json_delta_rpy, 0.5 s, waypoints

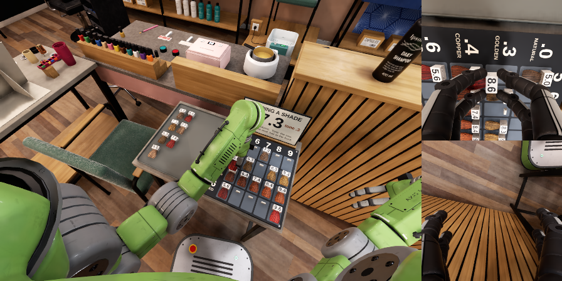R 357 -504 75, 0 0 -100, 0 100 0, 126, tips 18 -74 147, 18 74 147, -18 74 147, -18 -74 147. L 450 -25 65, 1 0 -100, 98 -22 1, 13, tips 19 15 146, 18 -15 147, -18 -15 146, -18 15 146. Base. Head 10 56. Camera 102 11 692, 54 10 -83, 18 -98 0

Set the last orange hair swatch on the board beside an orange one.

{"right": {"position": {"x": 0.4, "y": 0.2, "z": -0.1}}, "left": {"position": {"x": -94.6, "y": -82.2, "z": -1.2}, "rotation": {"roll": -0.1, "pitch": 0.8, "yaw": 2.7}, "grip": 0.00, "thumb": {"thumb_x": 0.0, "thumb_y": -1.5, "thumb_z": -0.5}, "index": {"index_x": 0.0, "index_y": 2.8, "index_z": -1.1}, "middle": {"middle_x": 0.0, "middle_y": 2.0, "middle_z": -1.2}, "ring": {"ring_x": 0.0, "ring_y": -2.3, "ring_z": -0.7}}, "base": {"forward": 0.0, "left": -0.1, "turn_left": 0.0}, "head": {"pan": -0.6, "tilt": 0.0}}
